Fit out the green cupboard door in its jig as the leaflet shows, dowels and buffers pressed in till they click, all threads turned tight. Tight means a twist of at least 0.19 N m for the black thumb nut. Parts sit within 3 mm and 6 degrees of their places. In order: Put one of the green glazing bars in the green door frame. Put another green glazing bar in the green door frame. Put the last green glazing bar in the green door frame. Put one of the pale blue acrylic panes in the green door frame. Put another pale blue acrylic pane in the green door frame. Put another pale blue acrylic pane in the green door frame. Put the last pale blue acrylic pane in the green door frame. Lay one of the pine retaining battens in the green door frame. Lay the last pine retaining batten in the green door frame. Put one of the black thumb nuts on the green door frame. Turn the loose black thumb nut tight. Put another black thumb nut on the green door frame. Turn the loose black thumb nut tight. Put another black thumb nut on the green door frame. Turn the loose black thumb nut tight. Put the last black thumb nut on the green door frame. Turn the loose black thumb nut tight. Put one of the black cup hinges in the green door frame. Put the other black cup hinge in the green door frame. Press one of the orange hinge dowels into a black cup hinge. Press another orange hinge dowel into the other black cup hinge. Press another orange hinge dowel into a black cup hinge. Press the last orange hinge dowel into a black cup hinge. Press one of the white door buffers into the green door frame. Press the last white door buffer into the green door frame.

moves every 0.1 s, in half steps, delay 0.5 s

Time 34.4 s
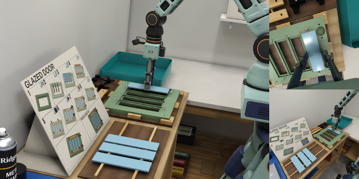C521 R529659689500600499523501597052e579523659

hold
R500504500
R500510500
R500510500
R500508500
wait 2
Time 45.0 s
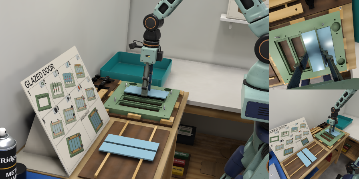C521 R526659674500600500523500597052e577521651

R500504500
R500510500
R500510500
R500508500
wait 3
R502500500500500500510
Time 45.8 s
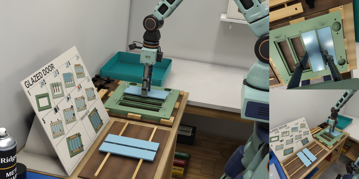C521 R526660674500600499523500597052e577522652

R502500500500500500509
R500500500
hold
hold
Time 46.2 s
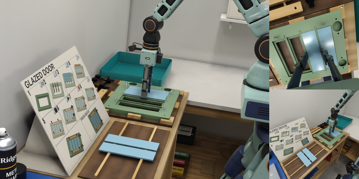C521 R526661674500600500523500597052e576523652

hold
hold
hold
R500480500
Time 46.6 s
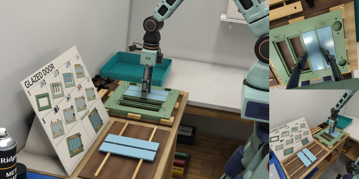C521 R526661674500600500523500597061e576522652

R499462492500500500497
R496460460504500499500
R491472425508500499500
R485486403510500497500
R484494397510500497500
R484498397510500497500e493498440
R486496397510500497500e493500440
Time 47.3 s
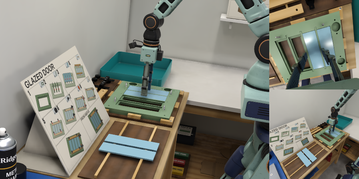C521 R526657674500600500523500597060e578520651

R486496395510500499500
R486498397510500499500
R486498397508500497500
R484498397508500497500
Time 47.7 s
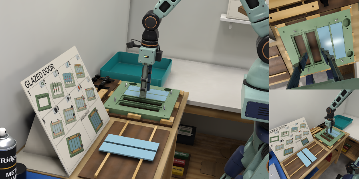C521 R523653654502600506523494597058e578517637

R484498397508500499500
R486498395510500499500
R487496399510500499500
R486498397508500497500
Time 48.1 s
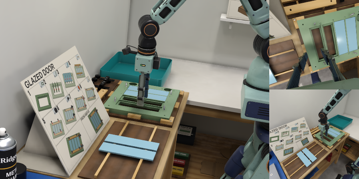C521 R520652632503599515523485596058e577518622

R484498397508500497500
R485498399510500499500
R487498403508500499500
R489502411508500499500
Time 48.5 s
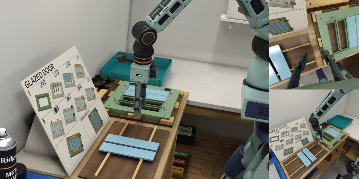C521 R517652609505597522522478595058e574522609

R493516438
R497528464502498500500
R498522486
R497510496
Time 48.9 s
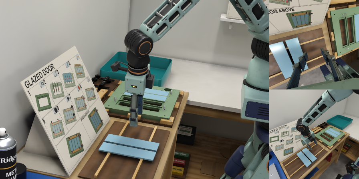C521 R514651586507595529522470593058e571530595

hold
hold
R500502500
hold
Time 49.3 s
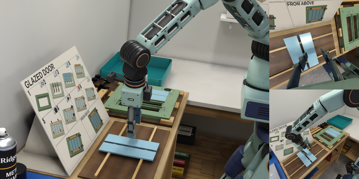C521 R512654572508594534521465591058e568538586

hold
hold
hold
R500510500
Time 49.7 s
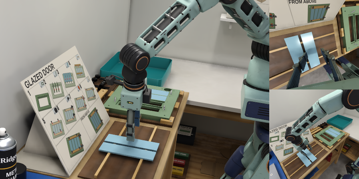C521 R512655571508594533521466592058e568539586

R500520502
R500522502
R500516500
R499512496
R497508494
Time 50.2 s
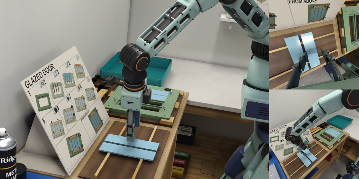C521 R512656571508594533521466592058e568539586

R499504492
R499502490
hold
hold
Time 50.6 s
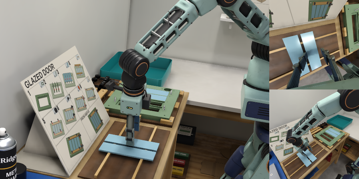C521 R512660571508594533521466592058e567541585

R500502500
hold
hold
hold
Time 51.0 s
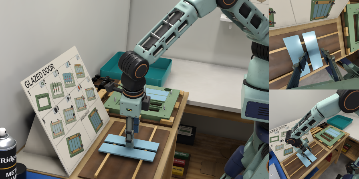C521 R511661570508594533521466592058e566543584

R500484502
R500468502496500501500
R501474504483500505500
R501492510471500506500
R502502514465500507500
R501506510465500507500
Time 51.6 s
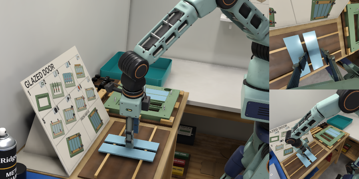C521 R511660570508594533521466592058e566543584

R501508508475502506500
R501512506482502503500
R500510502
R500506502498500500500
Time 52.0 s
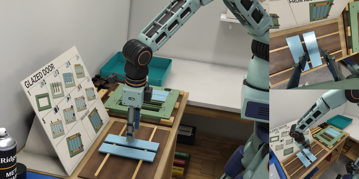C521 R512657571505598518522481596058e568535591

hold
hold
hold
hold
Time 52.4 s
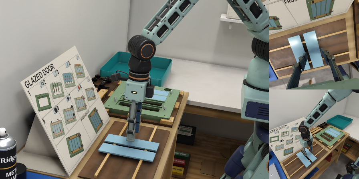C521 R512659573501600500523500597058e569529602

hold
R500510500500500500497
R500520500
R500522500
R500518500
R500512500
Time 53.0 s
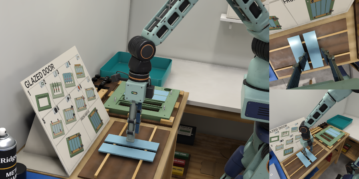C521 R512659572501600500523500597058e569529603

R500506500
hold
R500500500500500500493
hold
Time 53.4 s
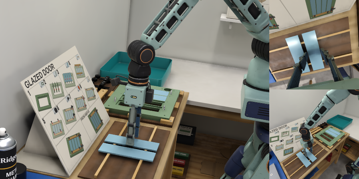C521 R512663572501600500523500597055e567530602

hold
hold
hold
hold
R500480500
